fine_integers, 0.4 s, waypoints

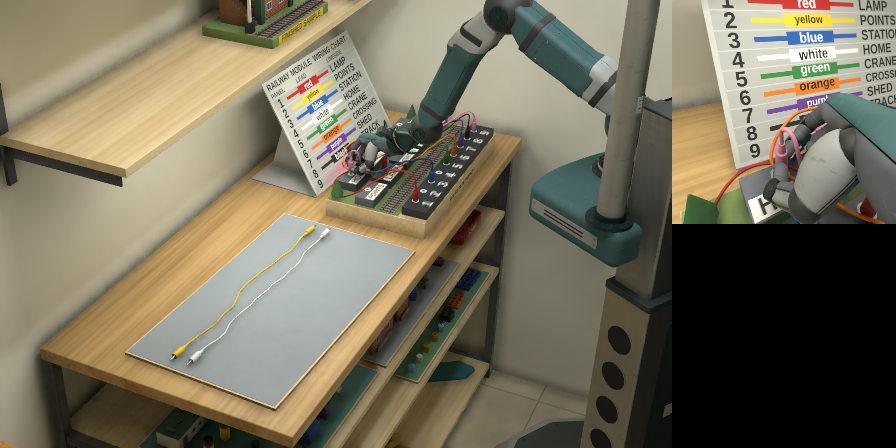R 639 290 897, 20 60 -78, 96 -26 5, 2, tips 18 34 106, 18 57 108, 7 45 63. Base. Camera -1199 1541 2102, 71 -47 -52, -55 -84 0
63920,28993,89690,-20958,-16325,-7828,184,1761,3391,10649,1839,5657,10813,656,4493,6297,0,0,0

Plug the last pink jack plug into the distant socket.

64265,28357,92584,-21047,-16243,-7877,0,1861,4391,10148,1987,4748,10279,659,4487,6307,0,0,-3
